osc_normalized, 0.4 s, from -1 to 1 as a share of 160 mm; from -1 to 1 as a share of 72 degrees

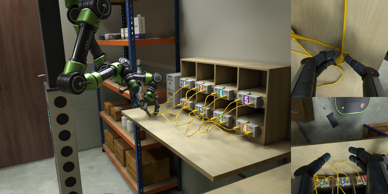R 285 -214 1025, 26 0 -96, 0 100 0, 46, tips 0 -31 145, 12 31 147, -12 32 146. L 468 15 887, 5 -7 -100, -99 -10 -5, 23, tips 0 21 146, 12 -19 146, -12 -19 146. Base. Camera -235 -1491 1402, 39 89 -23, 91 -41 -5

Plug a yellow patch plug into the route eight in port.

[0.000, 0.000, 0.000, 0.000, 0.000, 0.000, 0.27, 0.000, 0.000, 0.000, 0.000, 0.000, 0.000, 0.000, 0.000, 0.000, -0.002, 0.003, 0.006, 0.000, 0.000, 0.000, 0.77, 0.000, -0.048, -0.004, 0.000, 0.027, -0.001, 0.000, 0.027, -0.001, 0.000, 0.000, 0.000]
